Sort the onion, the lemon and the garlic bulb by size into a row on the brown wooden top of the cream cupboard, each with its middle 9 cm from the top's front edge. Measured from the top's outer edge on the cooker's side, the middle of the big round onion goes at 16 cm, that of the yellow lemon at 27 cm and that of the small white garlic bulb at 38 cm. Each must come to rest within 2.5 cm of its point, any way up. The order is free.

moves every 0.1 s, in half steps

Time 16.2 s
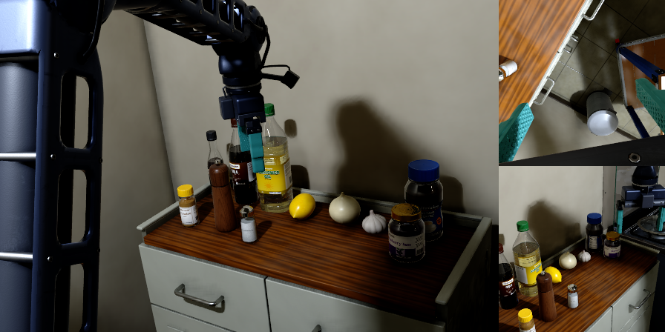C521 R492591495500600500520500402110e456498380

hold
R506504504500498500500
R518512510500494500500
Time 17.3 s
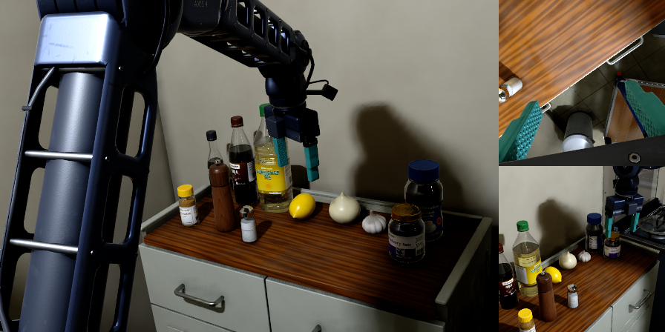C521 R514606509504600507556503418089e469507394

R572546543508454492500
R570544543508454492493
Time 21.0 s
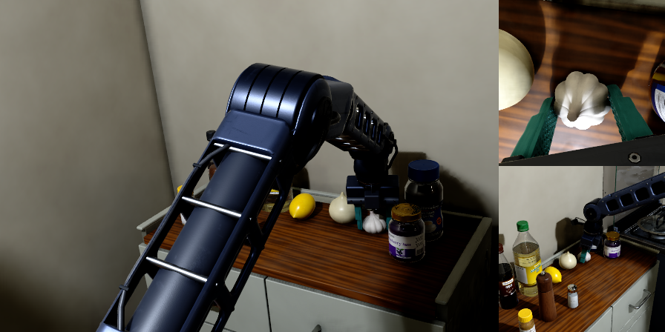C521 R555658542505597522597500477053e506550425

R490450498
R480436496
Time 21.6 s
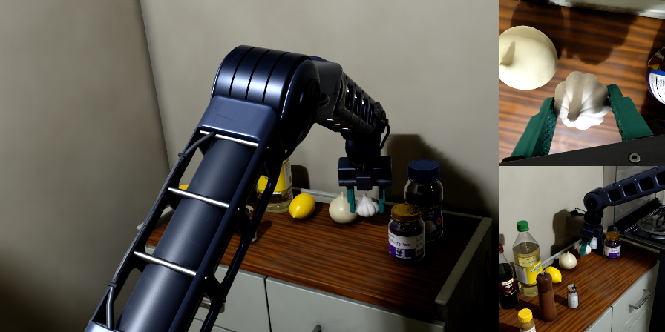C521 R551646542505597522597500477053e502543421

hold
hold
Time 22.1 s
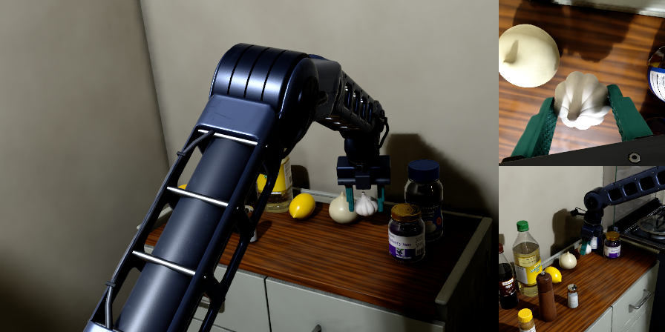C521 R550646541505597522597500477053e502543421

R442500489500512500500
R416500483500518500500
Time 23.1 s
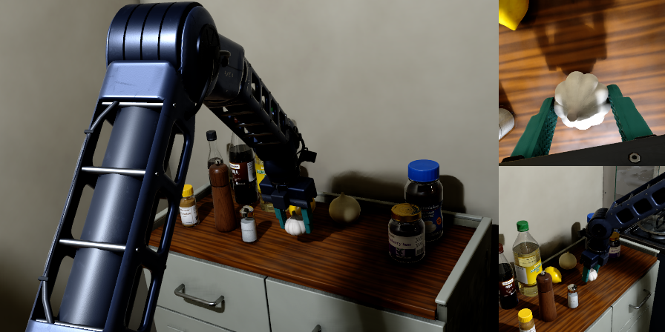C521 R509650533512597519584500446053e473526420

R462546492
R480542496
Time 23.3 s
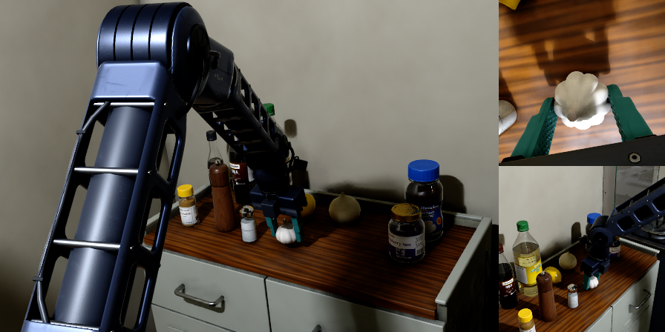C521 R505653532512598518584500445053e470527421

R494528498
R498518500502500500516
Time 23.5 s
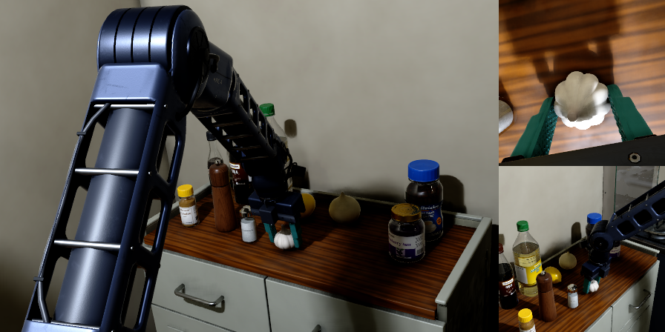C521 R504657532512598518583500445053e470528422

hold
hold
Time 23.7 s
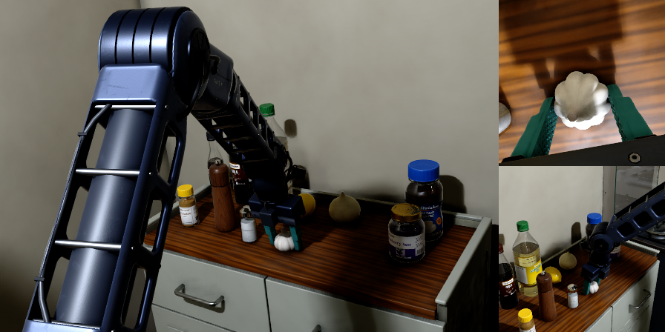C521 R504658532512597519583500445053e470528422

hold
hold
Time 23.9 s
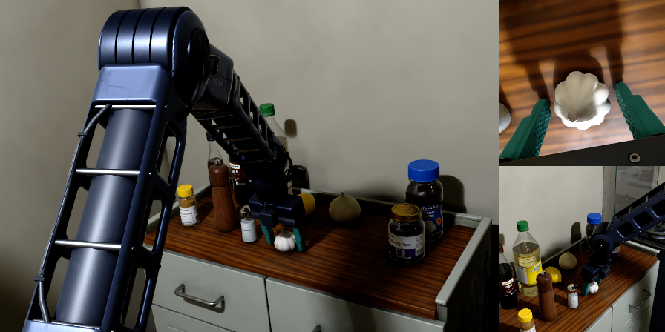C521 R504658532512597519583500445069e470528422

hold
R502488502
R506474508
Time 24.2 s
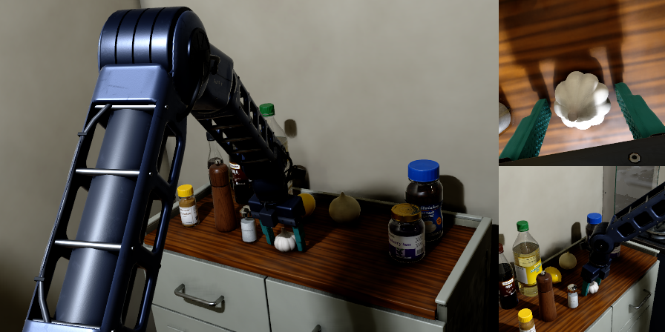C521 R504658532512597519583500445069e470528422

R514452522502494500500
R522440534506488502503
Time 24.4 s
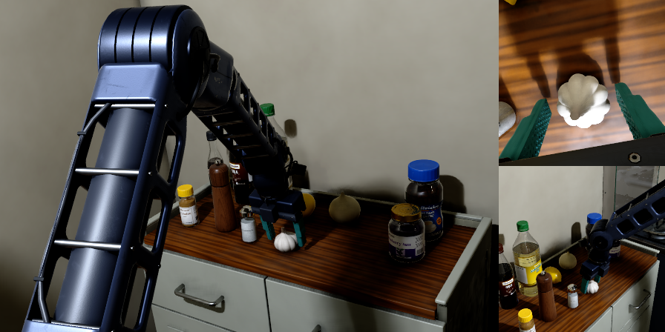C521 R505655533512597519584500445069e471527421

R528442546512480504500
R530452550518472506505
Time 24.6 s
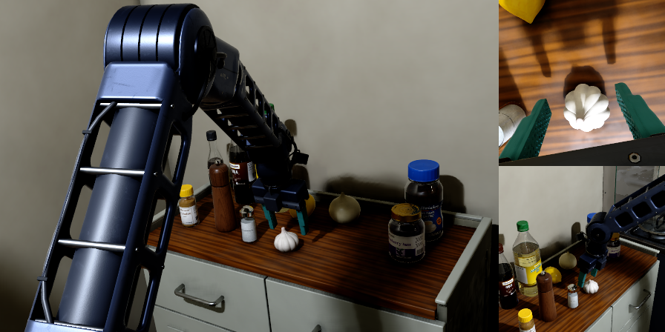C521 R507649537510597522586502450069e474527420

R528464550522466506500
R528472548524464508500
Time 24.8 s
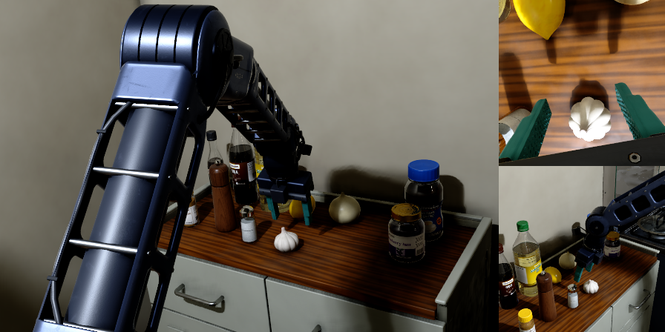C521 R509646541506596529591507458069e479528419

R528476550526464508500
R528480548526466508500
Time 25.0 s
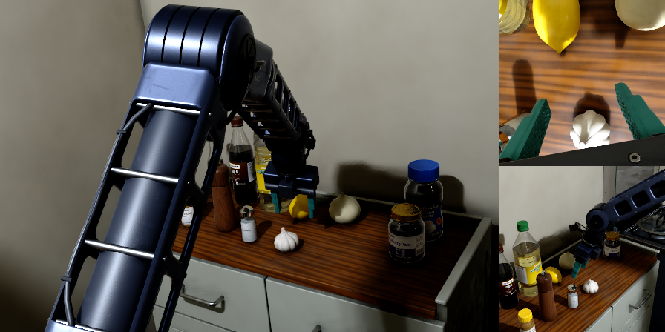C521 R511644545501593536594511469070e486529417

R528482548524468506500
R526484544520472506500
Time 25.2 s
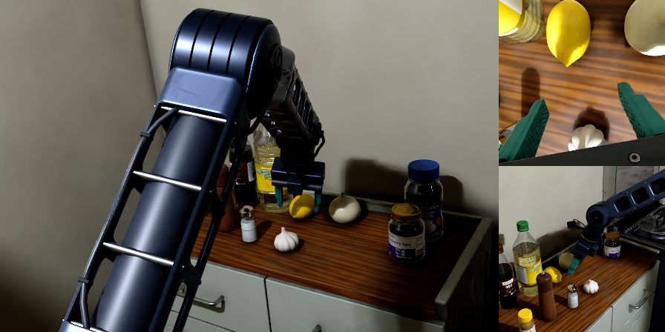C521 R514642549495591542597515479074e494532415

R522488536514480504500
R516488526510486504500
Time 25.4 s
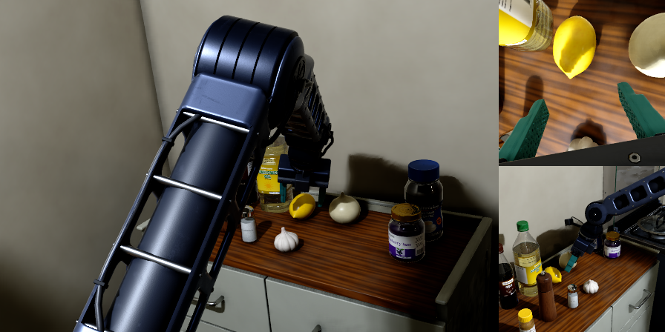C521 R516641552491589546598517486074e499535415

R510494516
hold
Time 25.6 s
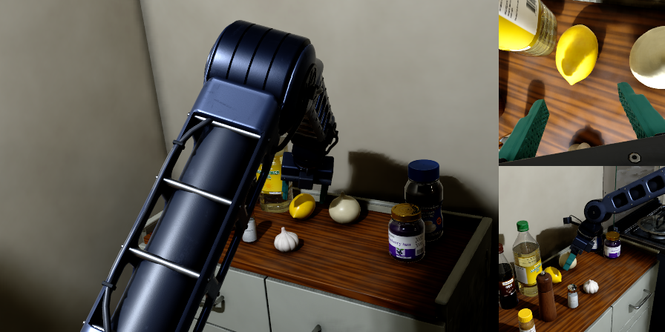C521 R517641554489588547598518489074e502536415

hold
hold
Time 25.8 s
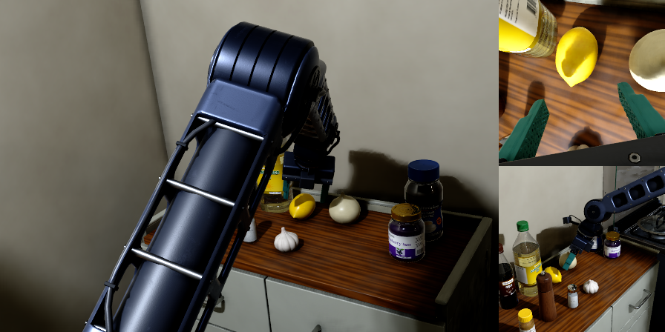C521 R517641554488587547598518490074e502537415

R498508510
R498520524500502500500
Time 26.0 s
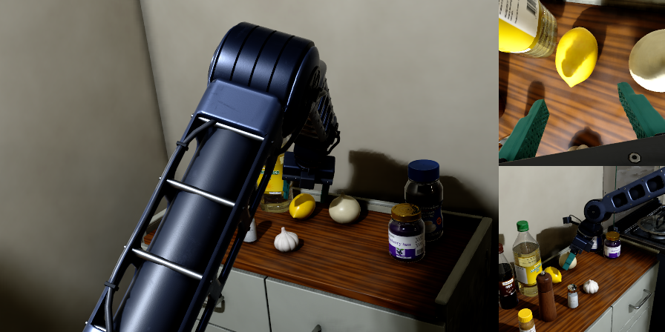C521 R517641555488587547598518490074e502537415

R496540546500504500500
R495556562502504500500
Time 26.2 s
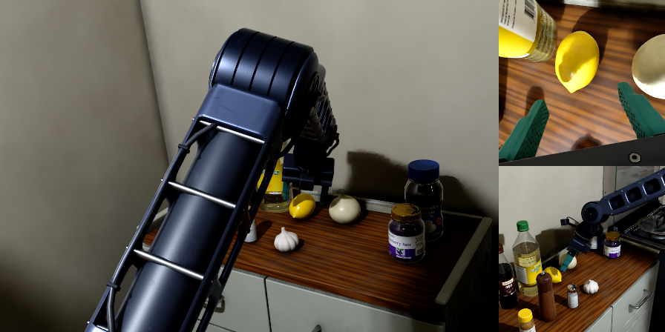C521 R517642557489587547598519489074e502540418

R493562568502504500500
R495558562
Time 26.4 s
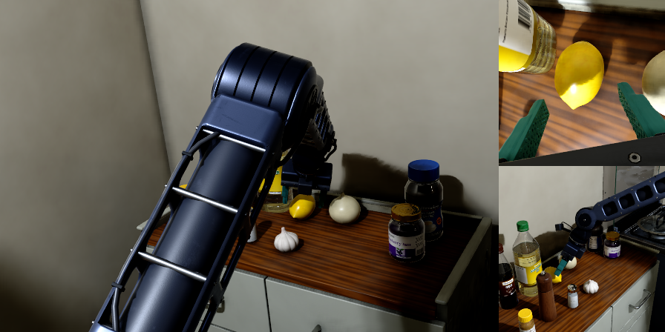C521 R516649564489587548597519488074e502545423

R496544548
R496530532
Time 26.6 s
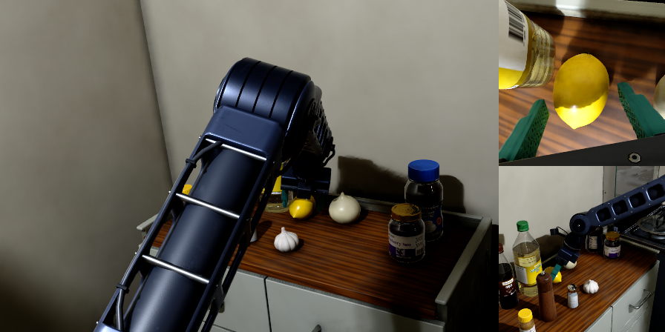C521 R516653568489587548597519488074e501550428

R500516516
hold
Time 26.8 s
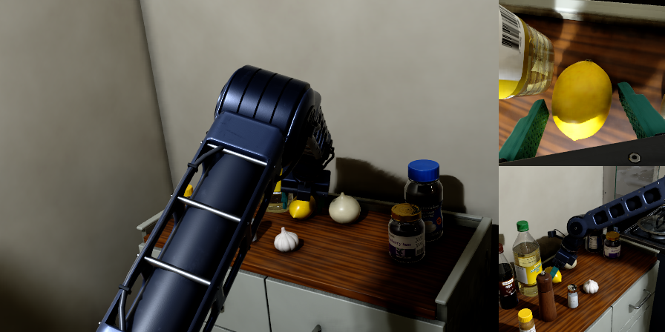C521 R516655570489587548597519487074e501552429

hold
R500500500500500500473
hold
